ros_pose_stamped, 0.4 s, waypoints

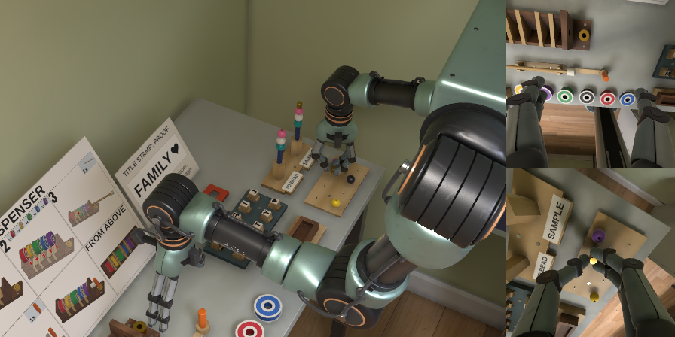R 406 -369 837, 0 0 -100, -90 -45 0, 1, tips 0 -10 146, 12 7 146, -12 10 147. L 487 175 971, 0 0 -100, 0 -100 0, 126, tips 0 75 145, 12 -74 147, -12 -74 147. Base. Camera 15 868 2127, 30 -63 -71, -89 -45 2
right_pose: {position: {x: 0.4057, y: -0.3695, z: 0.8373}, orientation: {x: -0.850, y: 0.527, z: 0.000, w: 0.001}}
right_gripper: {position: 0.0012}
right_thumb: {thumb_x: 0.0000, thumb_y: -0.0096, thumb_z: 0.1457}
right_index: {index_x: 0.0115, index_y: 0.0074, index_z: 0.1461}
right_middle: {middle_x: -0.0115, middle_y: 0.0099, middle_z: 0.1468}
left_pose: {position: {x: 0.4869, y: 0.1745, z: 0.9707}, orientation: {x: -1.000, y: 0.000, z: 0.001, w: 0.000}}
left_gripper: {position: 0.1261}
left_thumb: {thumb_x: 0.0000, thumb_y: 0.0751, thumb_z: 0.1454}
left_index: {index_x: 0.0115, index_y: -0.0741, index_z: 0.1465}
left_middle: {middle_x: -0.0115, middle_y: -0.0741, middle_z: 0.1465}
base: {forward: 0.0000, left: 0.0000, turn_left: 0.000}

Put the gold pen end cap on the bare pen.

right_pose: {position: {x: 0.4055, y: -0.3689, z: 0.8615}, orientation: {x: -0.860, y: 0.510, z: 0.001, w: 0.001}}
right_gripper: {position: 0.0000}
right_thumb: {thumb_x: 0.0000, thumb_y: -0.0049, thumb_z: 0.1439}
right_index: {index_x: 0.0115, index_y: 0.0054, index_z: 0.1461}
right_middle: {middle_x: -0.0115, middle_y: 0.0050, middle_z: 0.1451}
base: {forward: 0.0000, left: 0.0001, turn_left: 0.000}
